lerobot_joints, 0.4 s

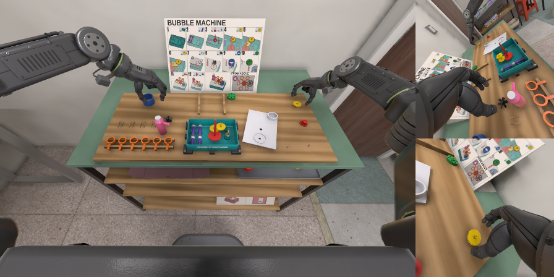R joints 84 45 -100 41 125 -49 -48, 669 -396 57, 0 0 -100, 86 50 1, 55, tips 13 5 104, 20 73 105, 5 73 105, -8 34 56, -18 33 50. L joints 100 52 -102 91 120 -56 -43, 548 182 161, 0 0 -100, -31 95 -1, 42, tips 13 -12 105, 20 -66 105, 6 -67 105, -8 -33 55, -18 -33 50. Torso joints 684. Base. Head 0 54. Camera 127 0 524, 58 0 -82, 0 -100 0
{"right_j1.pos": 83.9, "right_j2.pos": 44.8, "right_j3.pos": -99.8, "right_j4.pos": 40.9, "right_j5.pos": 125.4, "right_j6.pos": -48.6, "right_j7.pos": -47.7, "right_grip.pos": 68, "right_thumb_x.pos": 12.7, "right_thumb_y.pos": 5.5, "right_thumb_z.pos": 104.4, "right_index_x.pos": 20.2, "right_index_y.pos": 73.2, "right_index_z.pos": 105.4, "right_middle_x.pos": 5.5, "right_middle_y.pos": 72.7, "right_middle_z.pos": 105.1, "right_ring_x.pos": -8.4, "right_ring_y.pos": 33.6, "right_ring_z.pos": 55.6, "right_little_x.pos": -18.1, "right_little_y.pos": 32.7, "right_little_z.pos": 50.3, "left_j1.pos": 100.1, "left_j2.pos": 52.1, "left_j3.pos": -101.7, "left_j4.pos": 90.7, "left_j5.pos": 120.1, "left_j6.pos": -56.2, "left_j7.pos": -42.5, "left_grip.pos": 52, "left_thumb_x.pos": 12.9, "left_thumb_y.pos": -12.2, "left_thumb_z.pos": 104.9, "left_index_x.pos": 20.4, "left_index_y.pos": -66.2, "left_index_z.pos": 105.4, "left_middle_x.pos": 5.7, "left_middle_y.pos": -66.5, "left_middle_z.pos": 104.8, "left_ring_x.pos": -8.2, "left_ring_y.pos": -33.5, "left_ring_z.pos": 55.4, "left_little_x.pos": -17.7, "left_little_y.pos": -32.5, "left_little_z.pos": 49.8, "t1.pos": 684.1, "forward.pos": 0.0, "left.pos": 0.0, "turn_left.pos": 0.0, "pan.pos": 0.1, "tilt.pos": 54.5}

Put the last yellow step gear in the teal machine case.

{"right_j1.pos": 83.9, "right_j2.pos": 44.9, "right_j3.pos": -99.9, "right_j4.pos": 41.0, "right_j5.pos": 125.3, "right_j6.pos": -48.6, "right_j7.pos": -47.7, "right_grip.pos": 68, "right_thumb_x.pos": 12.8, "right_thumb_y.pos": 5.2, "right_thumb_z.pos": 104.4, "right_index_x.pos": 20.2, "right_index_y.pos": 73.4, "right_index_z.pos": 105.4, "right_middle_x.pos": 5.5, "right_middle_y.pos": 72.4, "right_middle_z.pos": 105.1, "right_ring_x.pos": -8.5, "right_ring_y.pos": 33.7, "right_ring_z.pos": 55.0, "right_little_x.pos": -17.9, "right_little_y.pos": 32.6, "right_little_z.pos": 50.4, "left_j1.pos": 99.9, "left_j2.pos": 52.6, "left_j3.pos": -101.6, "left_j4.pos": 90.2, "left_j5.pos": 120.2, "left_j6.pos": -56.9, "left_j7.pos": -43.3, "left_grip.pos": 52, "left_thumb_x.pos": 12.7, "left_thumb_y.pos": -11.8, "left_thumb_z.pos": 104.7, "left_index_x.pos": 20.4, "left_index_y.pos": -66.4, "left_index_z.pos": 105.4, "left_middle_x.pos": 5.7, "left_middle_y.pos": -66.6, "left_middle_z.pos": 104.8, "left_ring_x.pos": -8.2, "left_ring_y.pos": -33.5, "left_ring_z.pos": 55.4, "left_little_x.pos": -17.5, "left_little_y.pos": -32.4, "left_little_z.pos": 49.8, "t1.pos": 684.1, "forward.pos": 0.2, "left.pos": 0.1, "turn_left.pos": 0.0, "pan.pos": 0.1, "tilt.pos": 54.5}
